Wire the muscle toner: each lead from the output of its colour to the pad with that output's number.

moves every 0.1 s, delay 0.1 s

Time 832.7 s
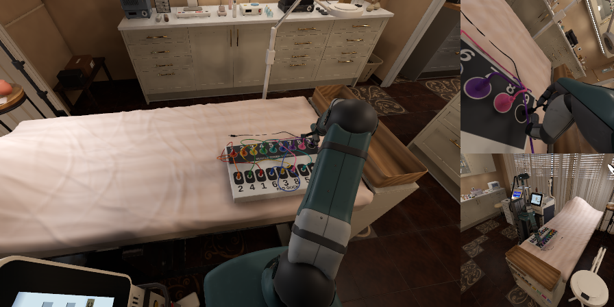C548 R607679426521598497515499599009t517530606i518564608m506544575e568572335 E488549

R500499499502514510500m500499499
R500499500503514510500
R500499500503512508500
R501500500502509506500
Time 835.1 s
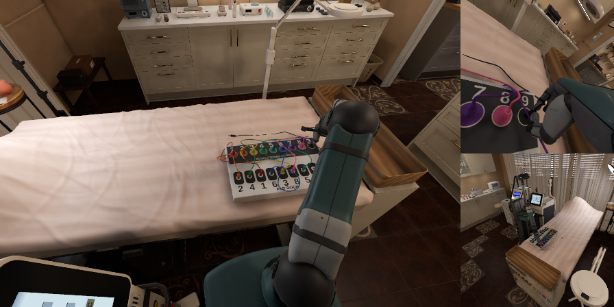C548 R606680426500600500541500591001t517532606i519553608m506543574e569573335 E488549

R500504499i500498499
R500505499t501507498i501494497m500500499
R499506499t502516492i503487491m500500497
R499507499t503523487i504481485m500500497
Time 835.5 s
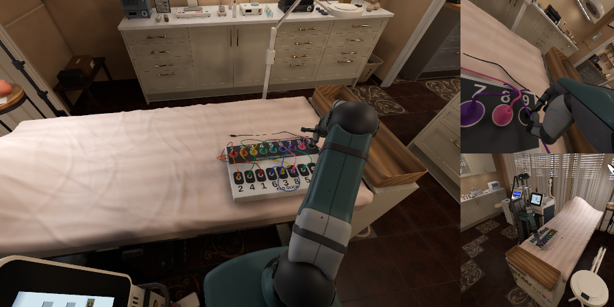C548 R606681426500600500542500591000t517533606i519551607m506543573e569573336 E488549

R499509499t503523485i505480484m500500497
R500511499t503523485i505479483m500500497
Rm500500497
Rt503523484i505478482m500500497
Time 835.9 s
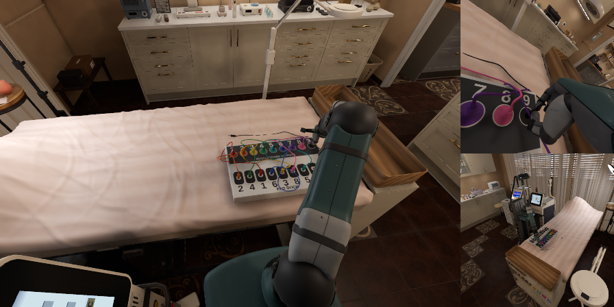C548 R606682427500600500542500591000t517535607i519552608m506543569e569574336 E488549

hold
R499508498t504523484m500500497
R499507498t503523485
R500505499t502515492i503488491m500499500
R500502500t499496502i499510502m500498504
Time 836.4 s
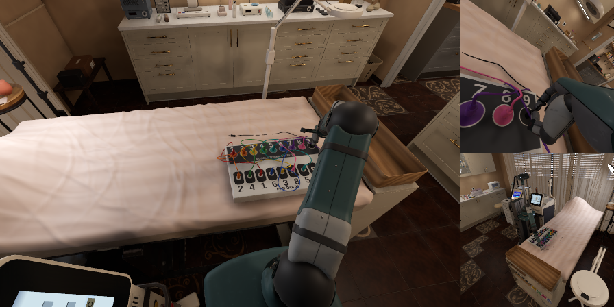C548 R606682427500600500542500591000t517535607i519552608m506544566e569574336 E488549

R500501500t497483505i496527504m500500507
R501500500t498476504i496531504m500501506
Rt498478503i497522502m500502505
R500499500t500490500i499508500
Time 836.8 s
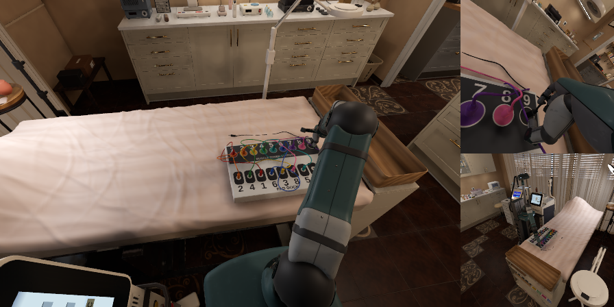C548 R606682426500600500541500591032t515514611i515581612m506543573e569574336 E488549

Rt500498500i500501500m500500501
R500499500
hold
R500499500
hold
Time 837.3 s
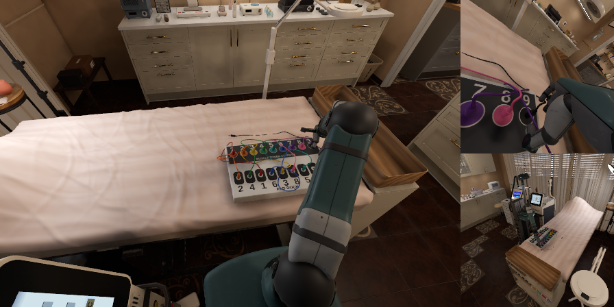C548 R606681426500600500541500591035t515512611i515581612m507544574e569574336 E488549

hold
R500499500
R500498500
R500496500
R500493500
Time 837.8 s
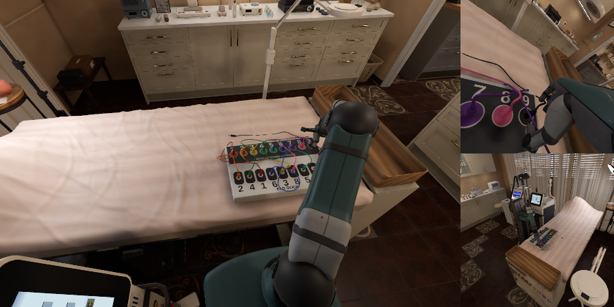C548 R606681426500600500541500591035t515512611i515582612m507544574e569573336 E488549

R500489500
R500485500
R500479500
R499475500
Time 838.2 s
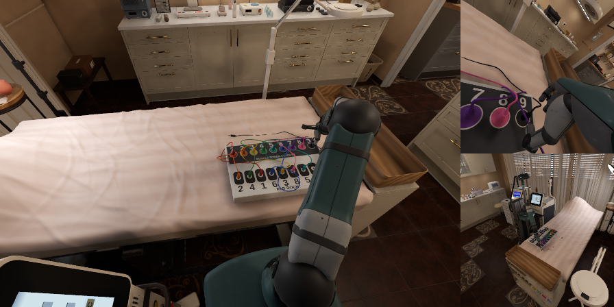C548 R606676426500600500541500591035t515512611i515582612m507544574e568571334 E488549

R494475501501500501500
R487478503
R473485508501498502500
R459491512501496502500
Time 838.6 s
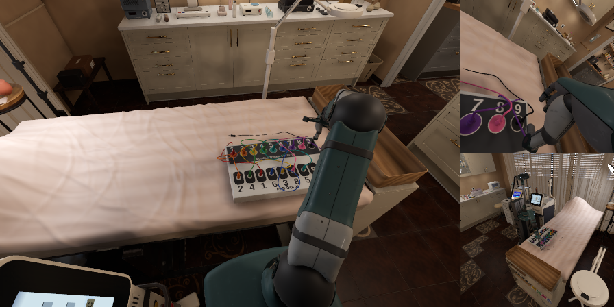C548 R604666427499600501541500591035t515512611i515582612m507544574e566565331 E488549

R451497513500495503500
R448499514501495503500
R447500514501495502500
R447499514501494502500
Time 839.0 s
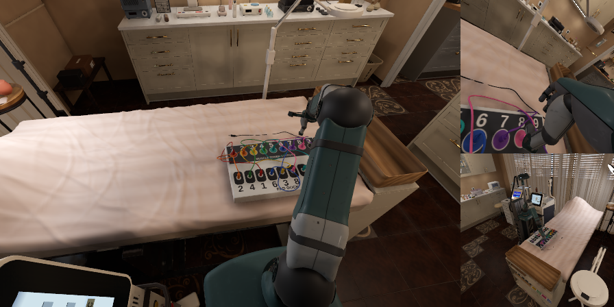C548 R581664433495600502534500594035t515512611i515582612m507544574e556563333 E488549

R447500514501494502500
R447500514501494503500
R447500514500495503500
R446500514500494503500
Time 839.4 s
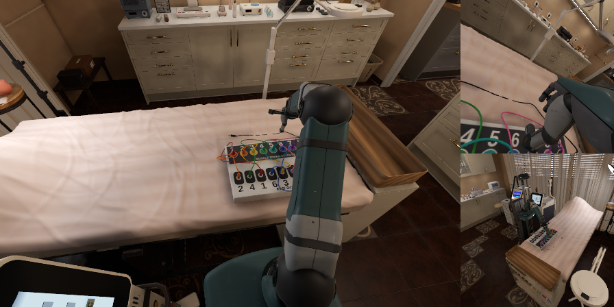C548 R562664438492600502527500596035t515512611i515582612m507544574e549564335 E488549

R446500514501494502500
R446500514501495503500
R447500514501495503500
R447502513501495502500
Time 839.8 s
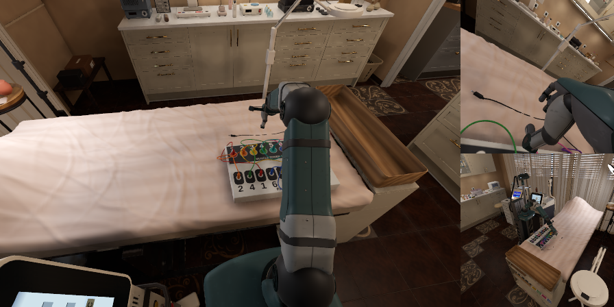C548 R539663444488599502519500598035t515512611i515582612m507544574e541567338 E488549

R449508513501495503500
R454518512500496502500
R466533509500497502500
R479545505
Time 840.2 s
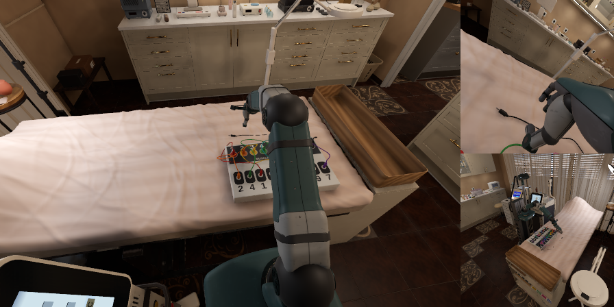C548 R516669450485599501511501599035t515512611i515582612m507544574e531577344 E488549

R488546502
R492542501501500501500
R494532501
R496523501
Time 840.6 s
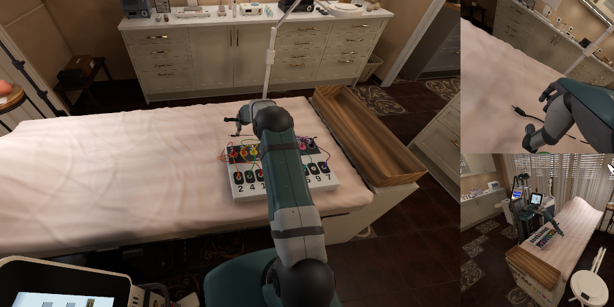C548 R511686451483599501510500599035t515512611i515582612m507544574e529586348 E488549

R498512500
hold
R500500500500500500500
hold
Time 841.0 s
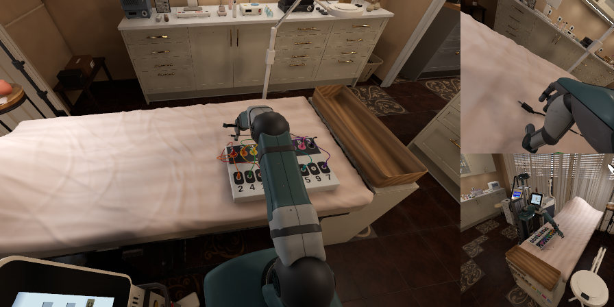C548 R510692452483599502510500599035t515512611i515582612m507544574e528591350 E488549

hold
R497506504t501505496i501494496
R494512508t502512496i502488496
R494515509500499500500t502511496
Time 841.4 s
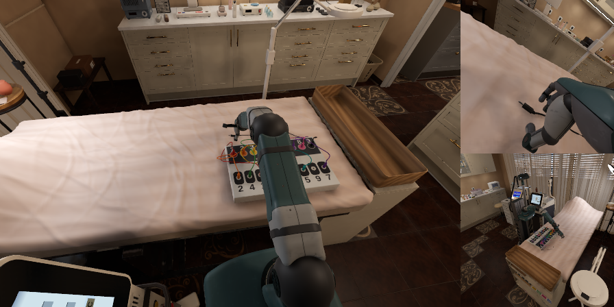C548 R509695453483598501510500600027t516517608i516576609m507544574e528595351 E488549

R496514506t501504499i500500499
R498512502t500505498i500496498m500500499
R499509500t500499500i500497500m499500500
R500504501t500500499
